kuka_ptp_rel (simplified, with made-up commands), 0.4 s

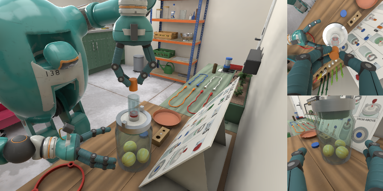R joints 23 50 -50 110 128 4 5, 446 -70 847, 63 75 -18, 77 -64 0, 126, tips 0 -75 145, 12 74 147, -12 74 147. L joints 104 26 -66 66 -86 100 103, 509 -16 1071, 0 0 -100, 76 65 0, 14, tips 0 16 144, 12 -15 146, -12 -15 146. Torso joints 483. Base. Camera 740 -313 1221, -49 74 -47, 83 56 2

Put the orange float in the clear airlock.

L: PTP_REL {A1 -1.85, A2 2.15, A3 -0.15, A4 4.48, A5 -0.27, A6 -0.87, A7 1.74}
L: GRIP(0.6)
